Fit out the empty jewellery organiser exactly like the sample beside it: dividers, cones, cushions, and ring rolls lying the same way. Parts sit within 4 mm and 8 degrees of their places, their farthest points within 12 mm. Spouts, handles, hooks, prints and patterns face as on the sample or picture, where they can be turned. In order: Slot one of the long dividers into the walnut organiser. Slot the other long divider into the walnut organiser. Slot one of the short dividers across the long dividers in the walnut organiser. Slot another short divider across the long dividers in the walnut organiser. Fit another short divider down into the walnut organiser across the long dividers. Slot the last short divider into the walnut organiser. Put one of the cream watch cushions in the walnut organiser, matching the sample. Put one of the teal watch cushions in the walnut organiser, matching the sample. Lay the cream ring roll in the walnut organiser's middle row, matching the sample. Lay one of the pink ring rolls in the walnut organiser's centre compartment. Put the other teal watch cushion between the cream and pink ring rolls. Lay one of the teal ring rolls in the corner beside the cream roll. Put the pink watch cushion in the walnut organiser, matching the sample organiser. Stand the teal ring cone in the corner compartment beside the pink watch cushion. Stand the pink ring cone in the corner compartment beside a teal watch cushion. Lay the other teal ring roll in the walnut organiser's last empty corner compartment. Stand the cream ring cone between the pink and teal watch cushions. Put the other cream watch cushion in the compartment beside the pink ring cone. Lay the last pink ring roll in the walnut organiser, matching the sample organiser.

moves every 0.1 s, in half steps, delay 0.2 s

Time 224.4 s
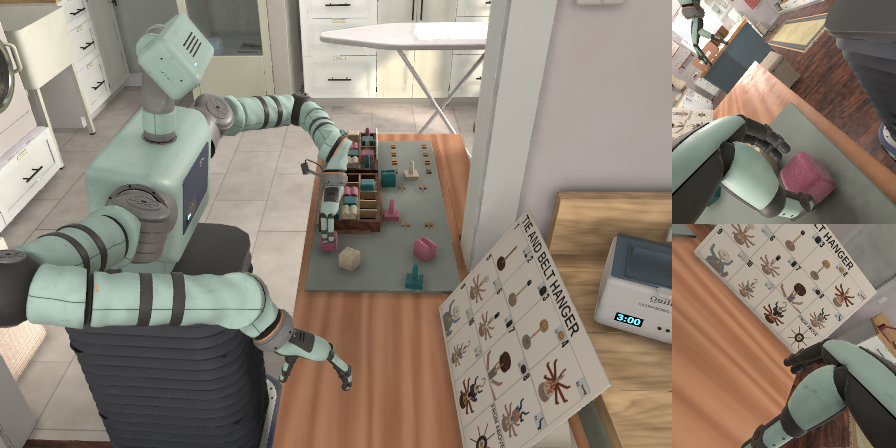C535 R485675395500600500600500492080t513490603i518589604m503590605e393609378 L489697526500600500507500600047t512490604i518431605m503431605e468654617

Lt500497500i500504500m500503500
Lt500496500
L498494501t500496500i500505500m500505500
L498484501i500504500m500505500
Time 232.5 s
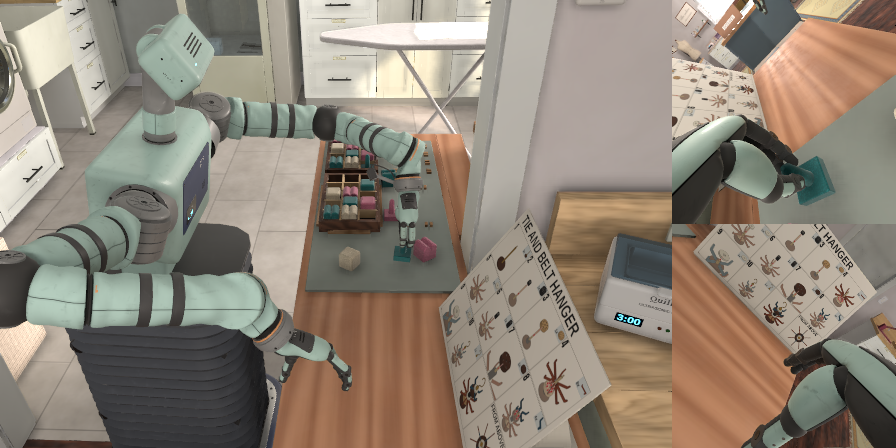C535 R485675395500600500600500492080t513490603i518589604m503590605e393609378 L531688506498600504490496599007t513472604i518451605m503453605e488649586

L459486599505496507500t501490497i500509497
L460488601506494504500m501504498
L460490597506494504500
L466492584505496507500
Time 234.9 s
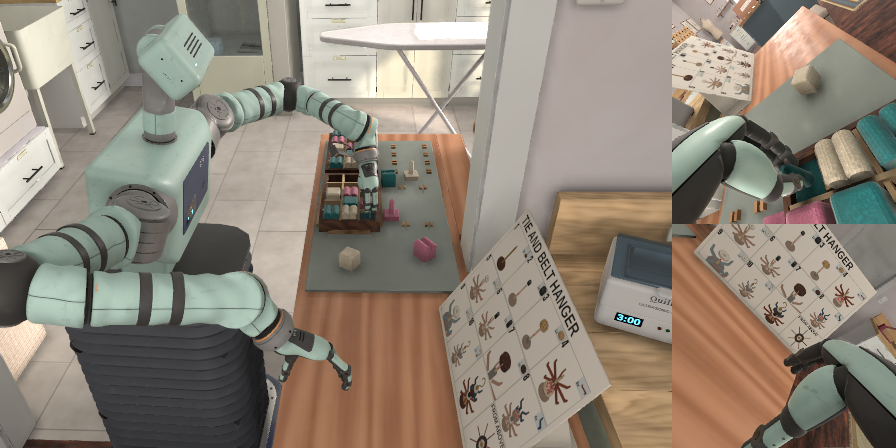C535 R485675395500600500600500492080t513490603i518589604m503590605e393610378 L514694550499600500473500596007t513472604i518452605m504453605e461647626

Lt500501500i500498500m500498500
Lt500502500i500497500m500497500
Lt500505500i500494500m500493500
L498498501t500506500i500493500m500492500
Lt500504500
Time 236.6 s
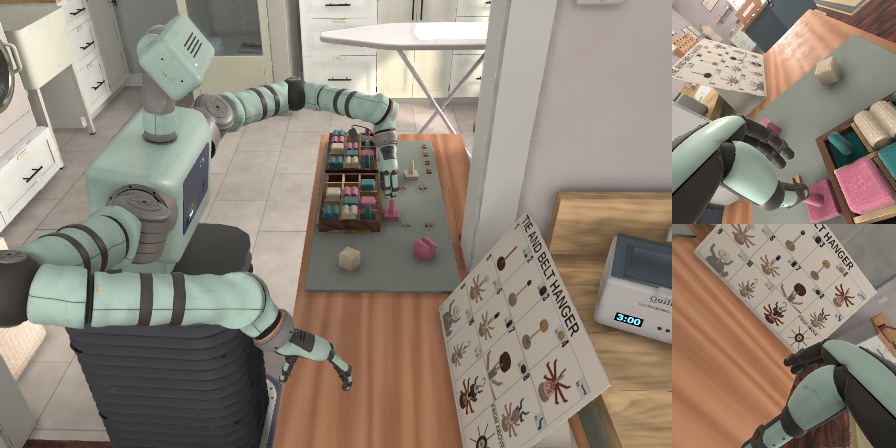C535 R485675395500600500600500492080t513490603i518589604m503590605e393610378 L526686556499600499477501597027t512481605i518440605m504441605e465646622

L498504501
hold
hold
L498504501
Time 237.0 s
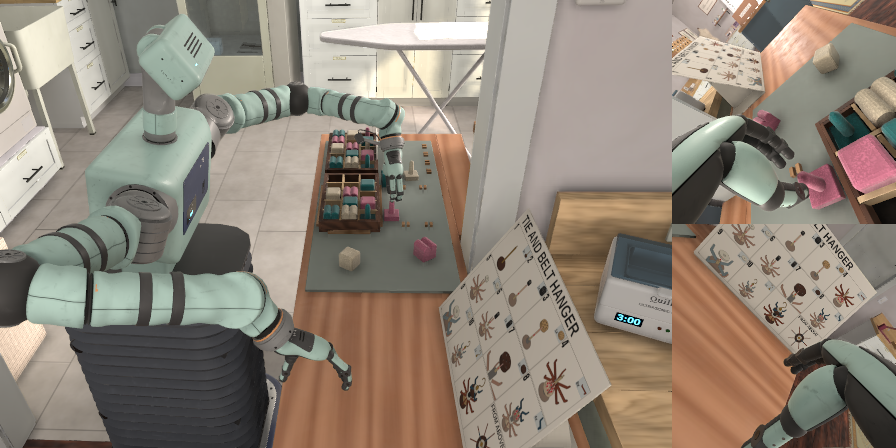C535 R485675395500600500600500492080t513490603i518589604m503590605e393610378 L530690558500600499479501598027t512481605i518440605m504441605e466648621

L498512501502502499500
L498520501
L498526501t501496500i499503500m500502500
L498522501t501494500i499505500m500504500
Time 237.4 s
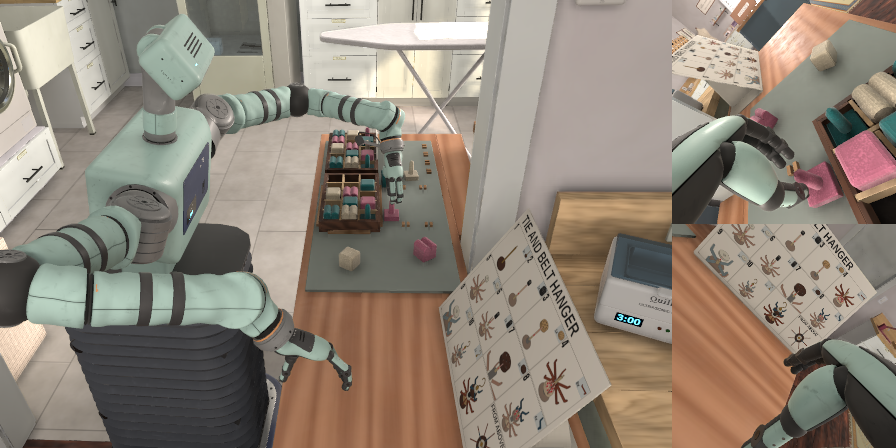C535 R485675395500600500600500492080t513490603i518589604m503590605e393610378 L530692558501600500479500598027t512481605i518440605m504441605e466649621

L498512501m500504500
L498504501t500495500i500505500m500504500
Lt500495500i500505500m500504500
Li500505500m500504500
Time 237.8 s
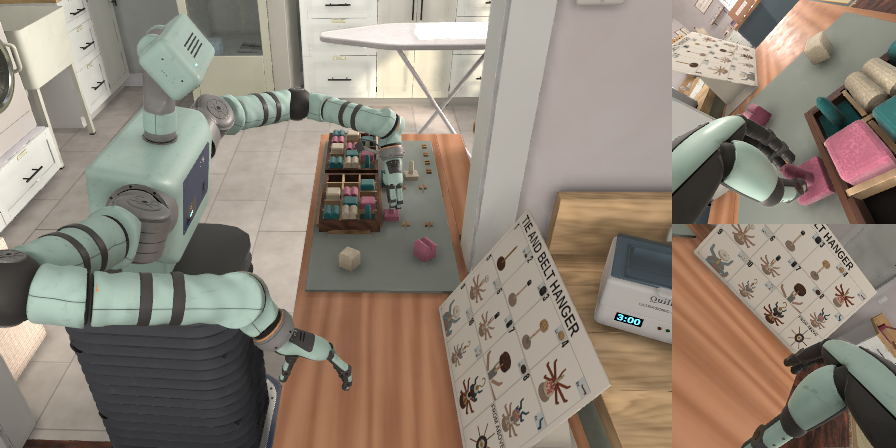C535 R485675395500600500600500492080t513490603i518589604m503590605e393610378 L530697558501600500480500598018t513476605i517445605m504444605e466651620

L498496501t500495500i500505500m500505500
L498484501t499500500i500506500m500505500
L498470501i500500499m500505500
L496446506503500501500t500500499i500500499m500505500
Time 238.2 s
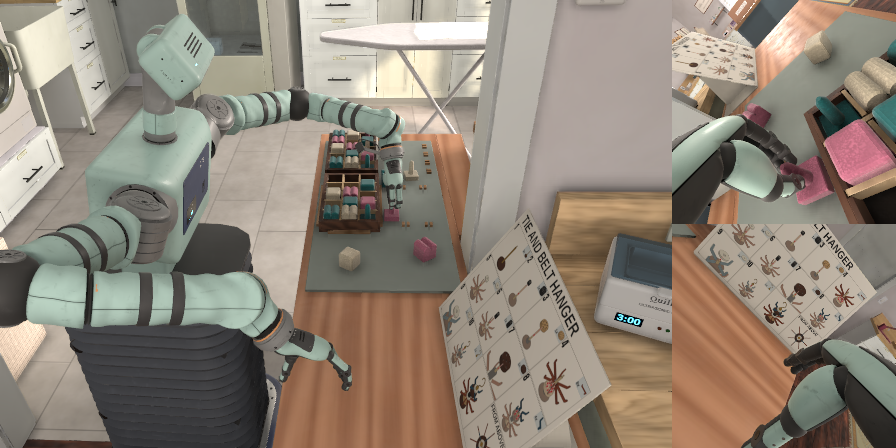C535 R485675395500600500600500492080t513490603i518589604m503590605e393610378 L530697558500600500480500598010t513472605i517449606m504449605e466651620

L491428518503500503500m500505500
L481436547504500505500t501495499i500503500m500500499
L471454578506500506500t501491498i500506499m500500499e466454531
L465468593507500508500t501487497i500508498m500502498
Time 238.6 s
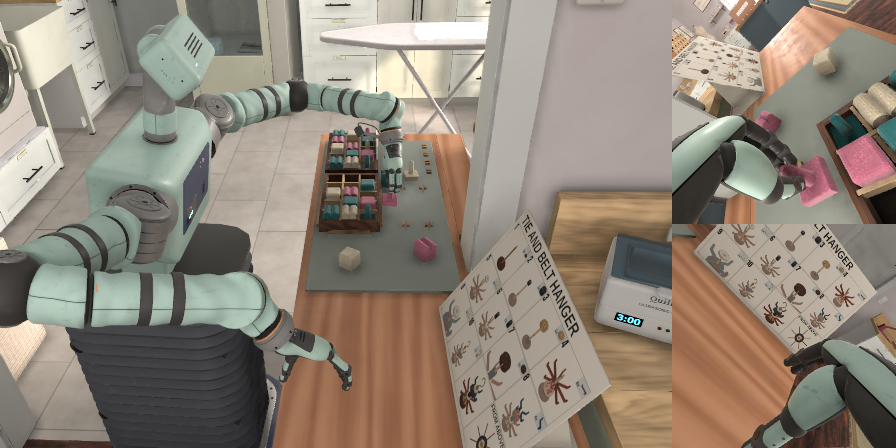C535 R485675395500600500600500492080t513490603i518589604m503590605e393610378 L530686560500600502479498598010t512474605i518449605m504453606e466645621

L463478598507500508500t500488496i500508497
L465488597509500507500m500504498
L467494592509500507500i499508497
L474514571509500507500
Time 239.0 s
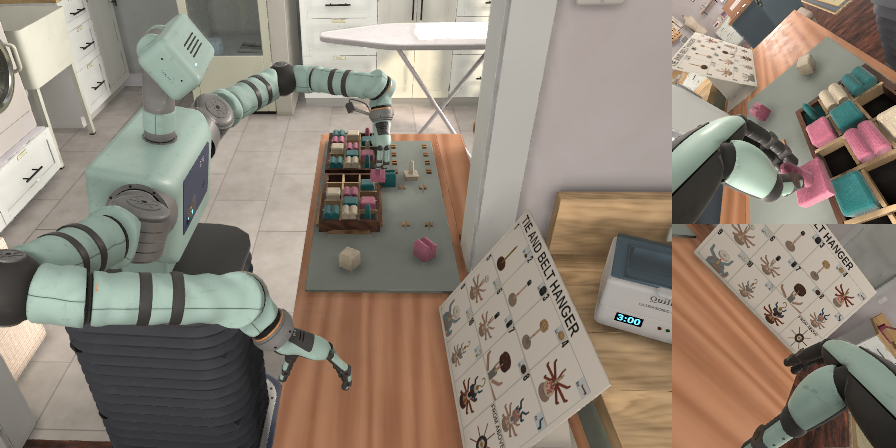C535 R485675395500600500600500492080t513490603i518589604m503590605e393609378 L522679582494600507479492598007t512471604i518451605m503452605e457636629

L483534547507500508500
L491536522t501491498i499507498
L496524506503500501500t501493498i500506498m500503499
L498510501
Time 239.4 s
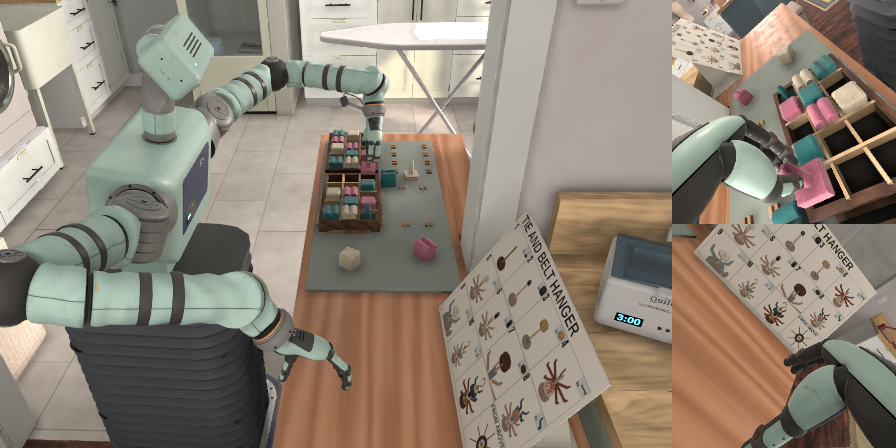C535 R485675395500600500600500492080t513490603i518589604m503590605e393610378 L517684596489599513480485597007t512471604i518451605m503453605e450634632

Lt501492498m500502499
hold
hold
hold
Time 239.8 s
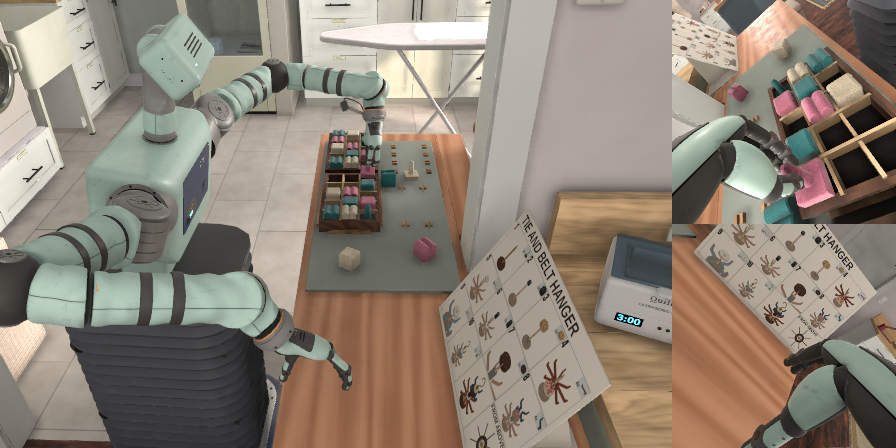C535 R485675395500600500600500492080t513490603i518589604m503590605e393610378 L517686596489598513480485597007t512472605i518451605m503453605e450635633

L499502498496496501500
L501508496494492500500
L501510496496494499500
L501510496
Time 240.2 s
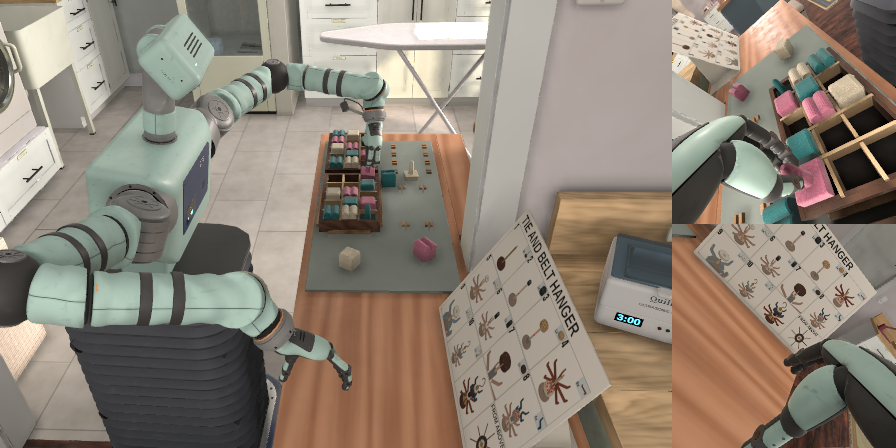C535 R485675395500600500600500492080t513490603i518589604m503590605e393610378 L517687596488599511478486597007t512472605i518451605m503453605e450635633

L497512499497500497500
L493514505491500493500
L492514507487500488500
L491516510486500486500
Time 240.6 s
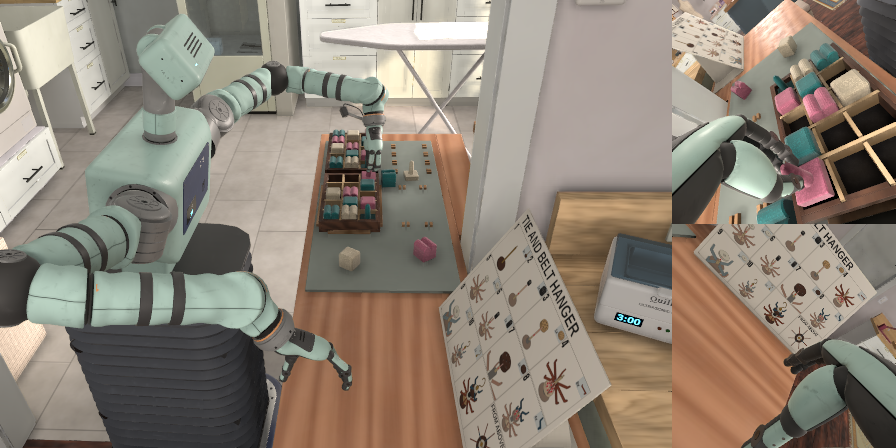C535 R485675395500600500600500492080t513490603i518589604m503590605e393610378 L518690595489599508476490597007t512472605i518451605m503453605e450637633

L492516507490500489500
L493510505491500493500t501494498i499504498
L495504504t500498500i500501500m500501500
L498502501t500501500i500499500m500499500
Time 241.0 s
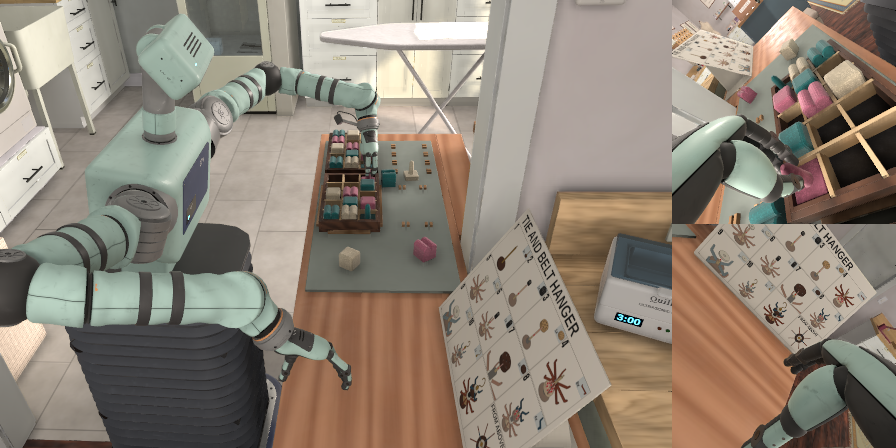C535 R485675395500600500600500492080t513490603i518589604m503590605e393610378 L516694596498600499476501597007t512472605i518451605m503453605e445638635

Lt500501500i500499500m500498500
Lt500502500i500498500m500497500
Lt500502500i500497500m500497500
Lt500505500i500494500m500493500
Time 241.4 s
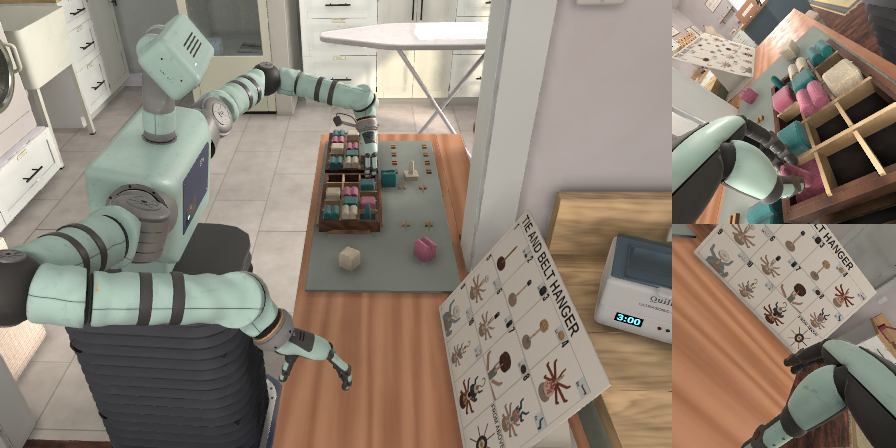C535 R485675395500600500600500492080t513490603i518589604m503590605e393610378 L516695597499600497476502597010t512474605i518450605m503452605e444638635

Lt501506499i500494500m500493500
Lt501504499m500494500
hold
L496490501i499499500
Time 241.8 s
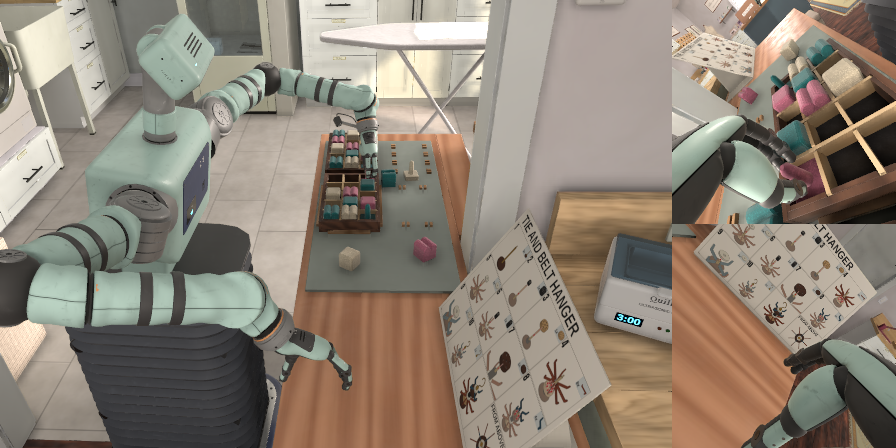C535 R485675395500600500600500492080t513490603i518589604m503590605e393610378 L516695597499600498476502597021t512478605i518444605m503445605e444639635

L498482501
L505468502499504498500t500505500i499494500m500494500
L519454506501510497500t500511500i500488500m500488500
L539460514502516499500t500512500i500488500m500488500
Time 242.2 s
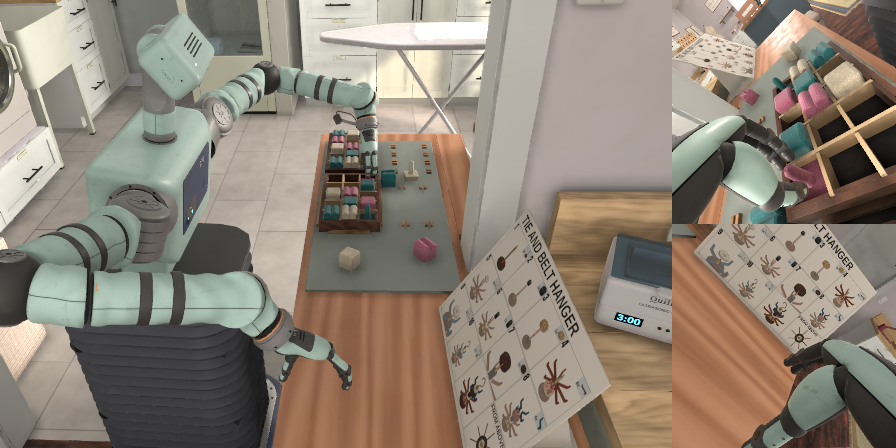C535 R485675395500600500600500492080t513490603i518589604m503590605e393610378 L516693597499600498476502597024t513479604i518443605m503443605e444638636

L563482522502518499500
L565508521502518499500i500496500
L545528514504518499500
L522532507503514497500
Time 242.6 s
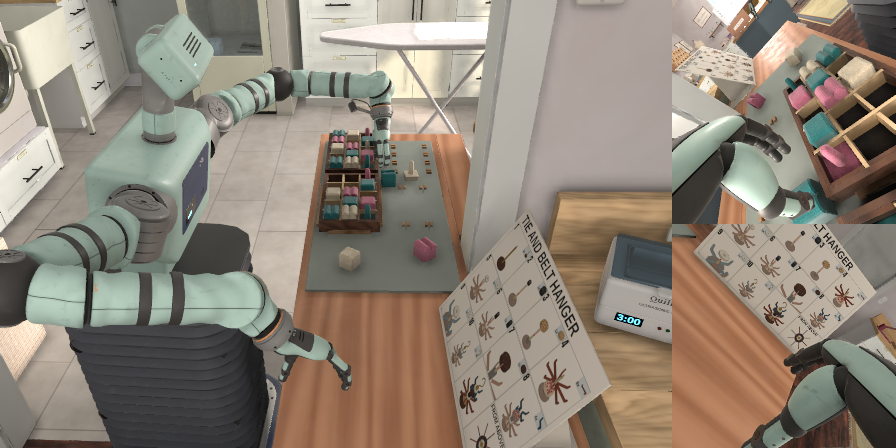C535 R485675395500600500600500492080t513490603i518589604m503590605e393610378 L527687600500600498488502599047t512491604i518431605m503431605e453641631

L505522502
L498512501502502499500
hold
hold
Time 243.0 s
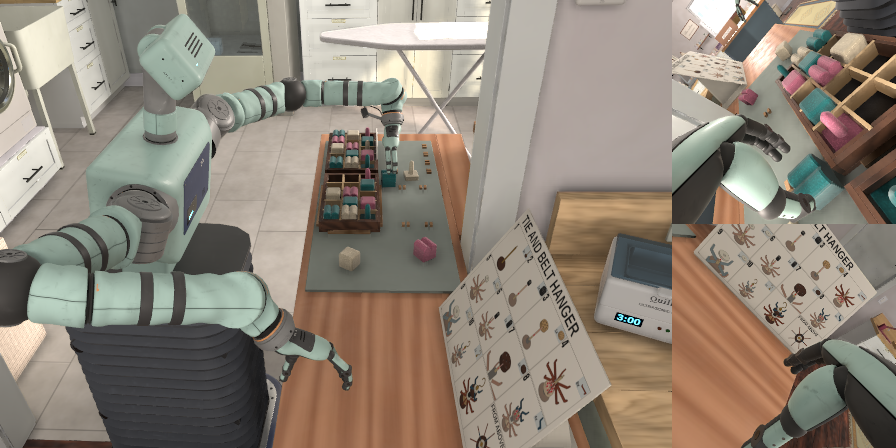C535 R485675395500600500600500492080t513490603i518589604m503590605e393609378 L532693602500600499496501600049t512492604i518430605m503430605e461646625

hold
L498504501
L497510499
L497518499
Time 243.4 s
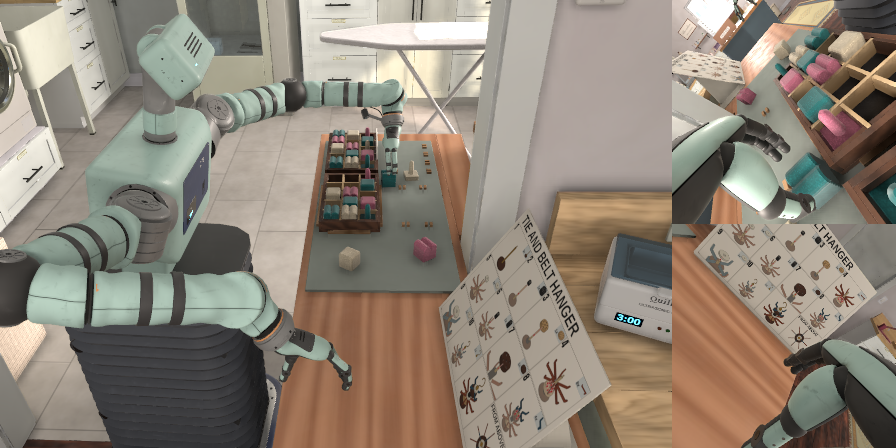C535 R485675395500600500600500492080t513490603i518589604m503590605e393610378 L532694602500600500497500600049t512492604i518430605m503430605e462647625

L499522498t500496501i500503500m500503501
L499518498t500494501i500508500m500508501
L499510498i500511500m500510500
L498504501t500495500i500505500m500506500
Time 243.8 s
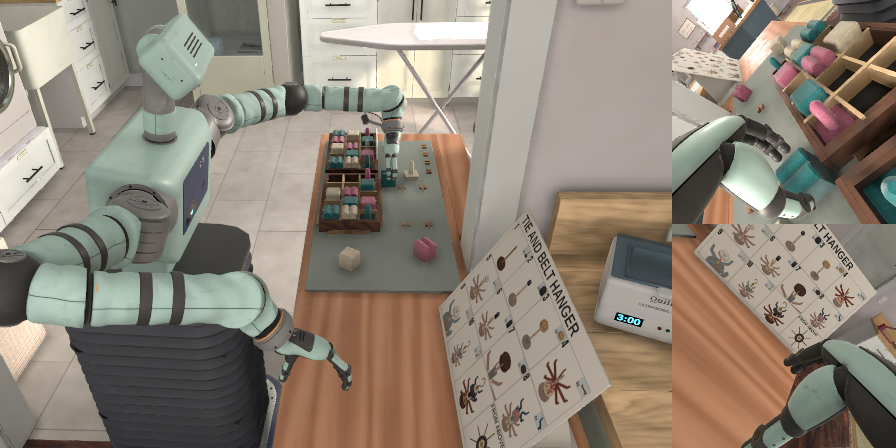C535 R485675395500600500600500492080t513490603i518589604m503590605e393610378 L532699602500600500497500600047t512491604i518431605m503431605e462649624

Lt500496500i500504500m500504500e506494498
Lt500496500
L498494501t500495500
L497484499500502500500t500498499
